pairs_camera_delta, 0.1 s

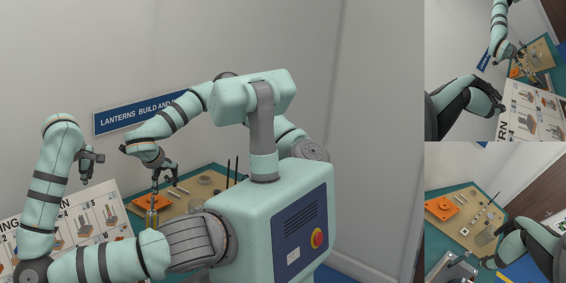R -132 129 1689, -6 89 45, 74 -26 61, 35, tips 12 7 105, 13 73 105, 5 37 62. L -295 84 1402, -4 84 54, -6 54 -84, 9, tips 13 -29 105, 18 -50 105, 4 -50 106. Base. Camera 957, 5 -92 -39

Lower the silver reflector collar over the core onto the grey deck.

R: position x=+16 y=-18 z=+41 rotation rx=+2.9 ry=+1.7 rz=+3.2 grip=+4 thumb thumb_x=+0 thumb_y=-3 thumb_z=+0 index index_x=+0 index_y=+2 index_z=+0 middle middle_x=+0 middle_y=+0 middle_z=+0 | L: position x=+0 y=+0 z=+1 rotation rx=-0.1 ry=-0.1 rz=+0.1 grip=-1 index index_x=+0 index_y=+0 index_z=-1 middle middle_x=+0 middle_y=+0 middle_z=+0 | base forward=+0 left=+0 turn_left=+0.0
